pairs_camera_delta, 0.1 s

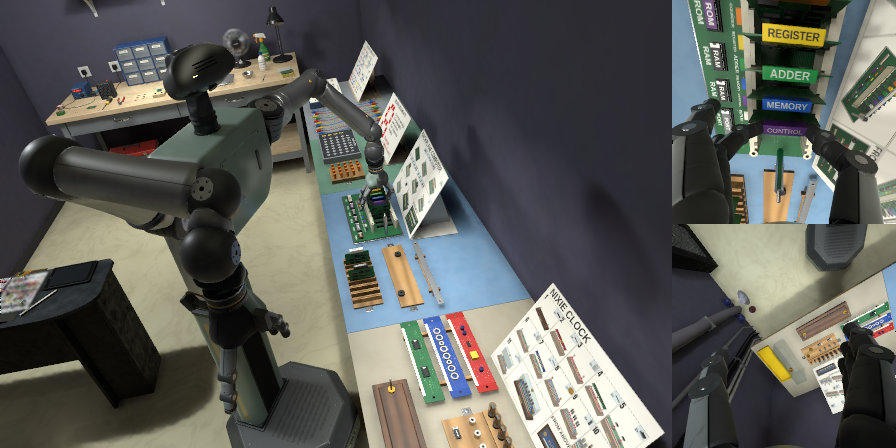R -134 223 751, 13 79 60, 34 -60 72, 126, tips 0 -75 145, 23 74 147, 0 74 147, -23 74 147. L 178 -94 1924, 13 79 60, 98 -19 3, 44, tips 0 33 144, 23 -78 145, 0 -29 145, -23 -77 145. Base. Camera 1188, -13 -79 -59

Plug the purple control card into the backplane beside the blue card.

R: position x=+4 y=-3 z=+1 rotation rx=-0.1 ry=-0.1 rz=+0.1 | L: position x=-1 y=+0 z=+0 rotation rx=-0.2 ry=-0.3 rz=+0.7 grip=-13 thumb thumb_x=+0 thumb_y=+0 thumb_z=+1 index index_x=+0 index_y=+0 index_z=+0 middle middle_x=+0 middle_y=+0 middle_z=+1 ring ring_x=+0 ring_y=-1 ring_z=+0
